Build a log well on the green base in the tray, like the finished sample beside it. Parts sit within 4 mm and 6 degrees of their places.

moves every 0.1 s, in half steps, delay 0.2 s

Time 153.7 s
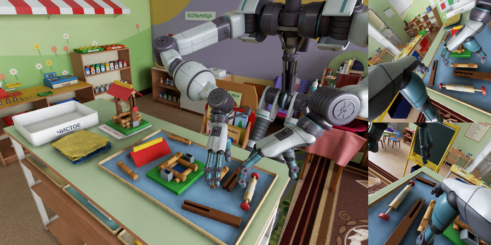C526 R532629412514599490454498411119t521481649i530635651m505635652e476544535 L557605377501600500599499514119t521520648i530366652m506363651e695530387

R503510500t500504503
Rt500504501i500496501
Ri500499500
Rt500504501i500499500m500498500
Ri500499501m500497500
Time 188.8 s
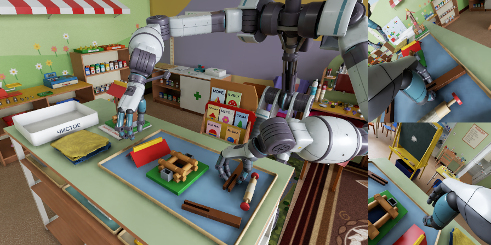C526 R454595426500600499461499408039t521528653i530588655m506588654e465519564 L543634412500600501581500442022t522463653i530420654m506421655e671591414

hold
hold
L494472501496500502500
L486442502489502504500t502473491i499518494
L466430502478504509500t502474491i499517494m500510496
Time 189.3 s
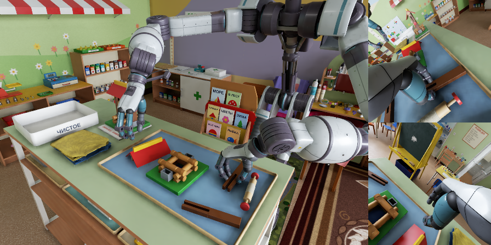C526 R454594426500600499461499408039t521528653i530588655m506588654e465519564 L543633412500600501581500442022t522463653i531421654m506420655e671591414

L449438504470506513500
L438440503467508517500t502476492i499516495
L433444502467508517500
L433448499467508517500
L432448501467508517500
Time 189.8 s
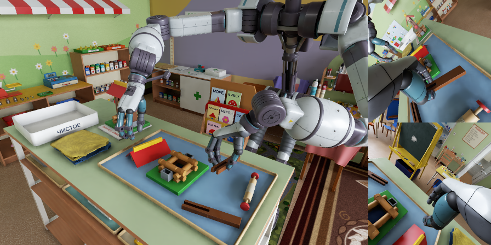C526 R454594426500600499461499408039t521528653i530588655m506588654e465519564 L531616411488597478578495438022t522463653i530421654m506420655e665587411

L432450501467508520500
L430452499467508520500
L429454501467508520500t502477493m500509497
L427454500467508520500
L427458500467508520500
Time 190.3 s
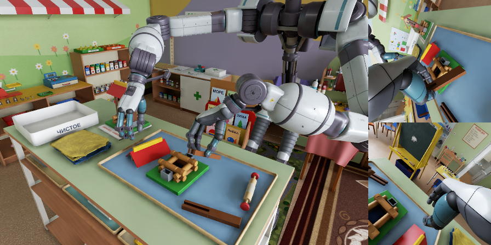C526 R454594426500600499461499408039t521528653i530588655m506588654e465519564 L512602410471583452575489435022t522463653i530421654m506420655e653585410

L427462497469508521500
L424466497467508523500
L422470496467508523500t502477493i499515495
L421482498470508523500
L424496497470508523500t502478493i499514495
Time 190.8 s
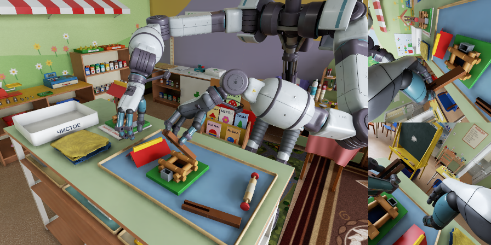C526 R454594426500600499461499408039t521528653i530588655m506588654e465519564 L491591409453558434573484434022t522463653i530421654m506421655e641585411

L445520496475508519500
L471536498481506515500
L491528498
Lt502476492i500516495
hold
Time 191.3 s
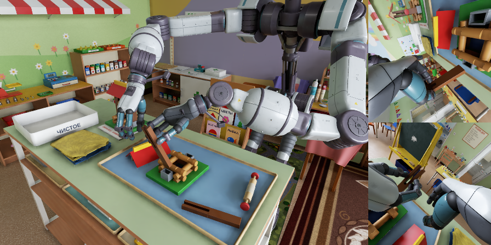C526 R453595426500600499461499408039t521528653i530588655m506588654e465519564 L476592408441535427572482433022t522463653i529421654m506421655e634588417

L500504500
hold
L500502500
hold
hold
hold
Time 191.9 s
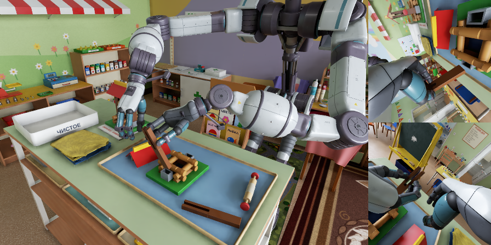C526 R453594426500600499461499408039t521528653i530588655m506588654e465519564 L476593408441534427572482433022t522463653i529421654m506421655e635589418

L499510504499502502500
L497520508
L498522506
L499514504
L495506506
L491502508
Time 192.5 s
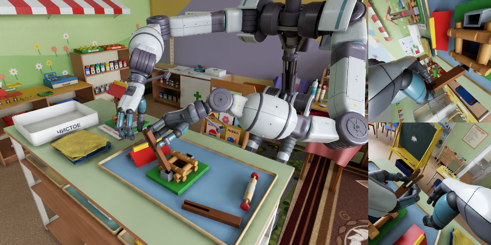C526 R454594426500600499461499408039t521528653i530588655m506588654e465519564 L475596409440533427572482433022t522463653i529421654m506421655e635591419

L500500500505498506500
L513502490510494513500
L522502484514492518500
L521502483512494517500
L512502481507496510500
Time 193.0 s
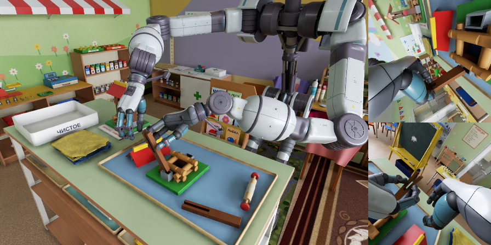C526 R453595426500600499461499408039t521528653i530588655m506588654e465519564 L475597409440533427574488434022t522463653i529421654m506421655e636594421

L501500486501498506500
L504502501491500508500
L512506517483500512500
L521510526478500516500
L524510528475500519500
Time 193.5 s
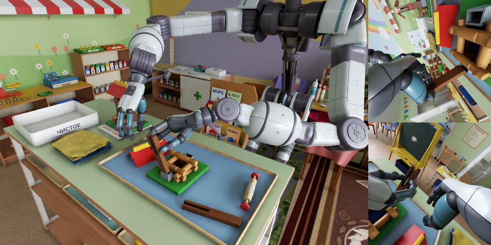C526 R453594426500600499461499408039t521528653i530588655m506588654e465519564 L478597405439530427576498436022t522463653i529421654m506421655e641598425

L527516531474500521500
L523520530475498519500
L515518519483498512500
hold
hold
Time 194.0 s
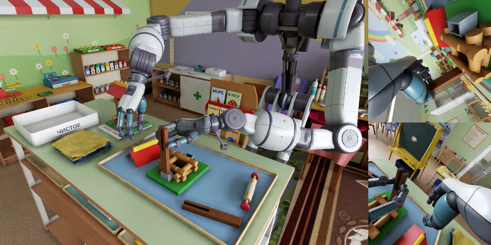C526 R454594426500600499461499408039t521528653i530588655m506588654e465519564 L484597413436503423577498436022t521463653i529421654m506421655e650611442

hold
hold
hold
L497494498502500497500
L494482495505500494500
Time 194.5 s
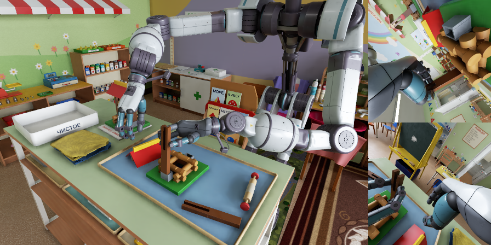C526 R454594426500600499461499408039t521528653i530588655m506588654e465519564 L485598413436499423577498436022t520463653i529421654m506421655e651613446

L486480492509502484500
L480484490514504475500
L477488485515504471500
L475490486515506471500e459430416
L475490486516506472500e457430427
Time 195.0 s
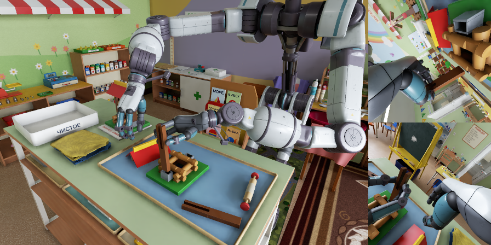C526 R454594426500600499461499408039t521528653i530588655m506588654e465519564 L482595412436513424576493435022t520463653i529421654m506421655e647606434

L477490487516504472500
L481490488513504477500
L488496493511502483500
hold
L498498499502502497500
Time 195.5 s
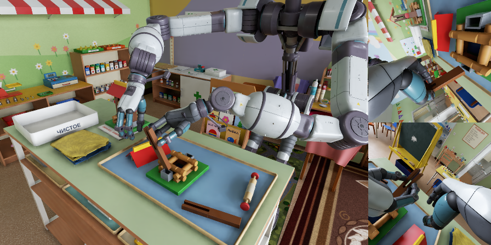C526 R453595426500600499461499408039t521528653i530588655m506588654e465519564 L476594409439536430570483431022t520463653i529421654m506421655e637589417

Lt505476493m500510496
L500498497500500500500
hold
hold
hold
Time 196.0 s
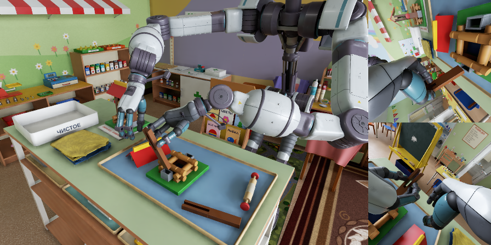C526 R454594426500600499461499408039t521528653i530588655m506588654e465519564 L476594409440539430569483430022t522464653i529421654m505422654e635586414

L500510503497502500500
L502520504494504501500t503477493m501508497
L503522502
L499514502
L494508505
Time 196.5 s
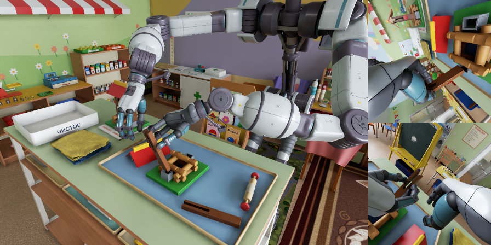C526 R454594426500600499461499408039t521528653i530588655m506588654e465519564 L476597409438537430568481429022t522464653i529421654m506422654e636587415

L491504508
L502502501505496506500
L512502491512494514500
L521502486514492518500i500514496
L521500483514492518500
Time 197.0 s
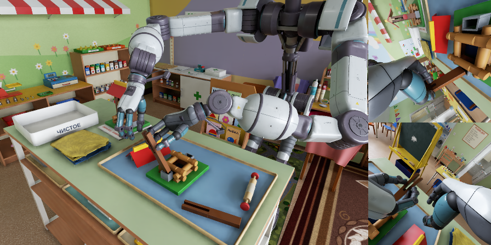C526 R453594426500600499461499408039t521528653i530588655m506588654e465519564 L475598410439537430570485430022t521464653i529421654m506421655e636588417

L509502484
L500502487501498506500
L503502500492500507500
L513506515485500513500
L520508523478500519500t503478493
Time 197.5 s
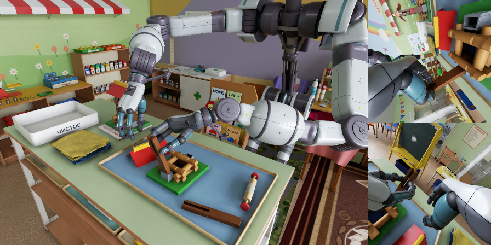C526 R453594426500600499461499408039t521528653i530588655m506588654e465519564 L478599406437534430574497432022t521464653i530421654m506421655e642594421

L522510527474500521500
L524516528473500519500
L521518529475500519500
L514512518483500512500
hold
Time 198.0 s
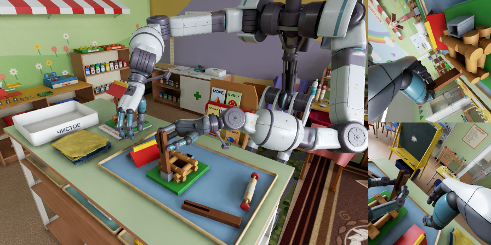C526 R454594426500600499461499408039t521528653i530588655m506588654e465519564 L484600412434511426574496433022t521464653i530421655m506421655e649605433

hold
hold
L500502500
hold
hold
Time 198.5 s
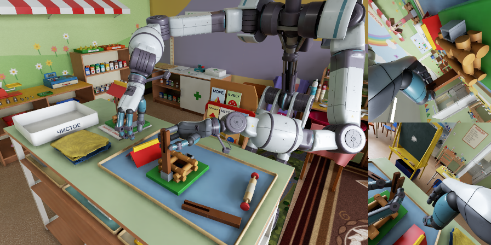C526 R454594426500600499461499408039t521528653i530588655m506588654e465519564 L485600413433504426574495433022t521464653i530421655m506421655e652609439

L500508500
L500516500
L502522501
L502518501
L500514500
L500508500t502484496i500511497m500506498
